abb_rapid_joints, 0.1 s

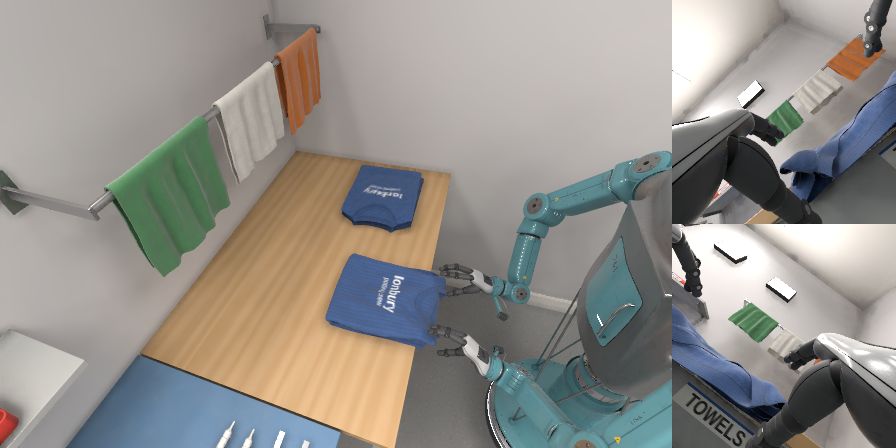R joints 47 23 -109 79 -77 -89 131, 494 -80 793, 93 17 -31, 31 6 95, 96, tips 15 -13 123, 21 106 124, 4 106 125. L joints 30 28 -82 79 -92 -78 130, 497 127 788, 95 -7 -31, -31 3 -95, 96, tips 15 12 123, 21 -106 124, 4 -106 125. Torso joints 279. Base. Camera 560 654 1730, 27 -67 -69, -94 -32 -6
T_ROB_R: MoveAbsJ [46.5,23.4,-108.7,79.4,-76.9,-89.3,130.8], vmax, fine, tool0;
T_ROB_R: g_MoveTo 96.0;
T_ROB_R: Set_thumb [15.1,-12.5,122.9];
T_ROB_R: Set_index [21.2,105.9,124.1];
T_ROB_R: Set_middle [4.2,106.5,125.2];
T_ROB_L: MoveAbsJ [29.6,27.7,-82.1,79.4,-92.4,-78.0,129.7], vmax, fine, tool0;
T_ROB_L: g_MoveTo 96.0;
T_ROB_L: Set_thumb [14.8,12.4,122.8];
T_ROB_L: Set_index [21.4,-105.6,123.8];
T_ROB_L: Set_middle [4.0,-106.1,124.8];
Set_torso [279.0];
Set_base [0.0,0.0,0.0];

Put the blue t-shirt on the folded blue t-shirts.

T_ROB_R: MoveAbsJ [47.5,22.2,-107.6,76.5,-76.1,-87.2,132.6], vmax, fine, tool0;
T_ROB_R: Set_thumb [15.2,-12.2,122.8];
T_ROB_R: Set_index [21.1,106.0,124.5];
T_ROB_R: Set_middle [4.3,105.9,125.0];
T_ROB_L: MoveAbsJ [31.3,26.4,-81.3,76.4,-91.7,-76.2,131.3], vmax, fine, tool0;
T_ROB_L: Set_thumb [14.9,12.2,122.9];
T_ROB_L: Set_index [21.4,-104.9,124.3];
T_ROB_L: Set_middle [4.1,-105.5,124.7];
Set_base [0.1,0.0,0.0];
